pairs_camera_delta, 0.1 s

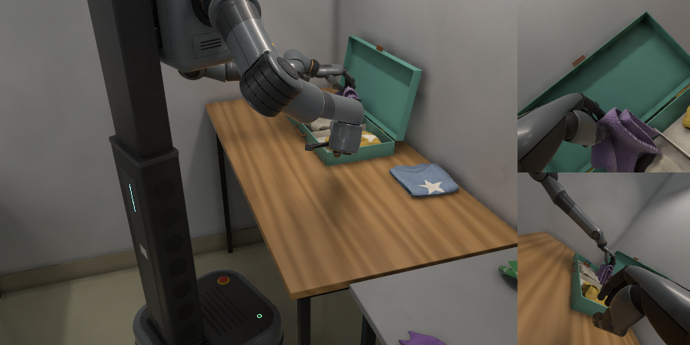R 225 -72 1379, 12 51 85, 9 -86 51, 21, tips 17 28 123, 25 66 124, 6 65 125, -14 68 121. L 310 -289 1727, 52 72 46, -85 51 15, 0, tips 19 -49 122, 26 -70 124, 6 -62 130, -13 -57 121. Base. Camera 725, -5 -87 -48

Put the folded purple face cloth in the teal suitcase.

R: position x=+0 y=+0 z=+0 grip=+1 index index_x=+0 index_y=+0 index_z=+1 middle middle_x=+0 middle_y=+0 middle_z=+0 ring ring_x=+0 ring_y=+0 ring_z=+0 | L: position x=-12 y=+7 z=+1 rotation rx=+0.1 ry=+0.5 rz=-1.0 grip=-1 thumb thumb_x=+3 thumb_y=-33 thumb_z=-20 index index_x=-1 index_y=+13 index_z=-4 middle middle_x=+0 middle_y=+26 middle_z=-13 ring ring_x=+0 ring_y=+0 ring_z=+0
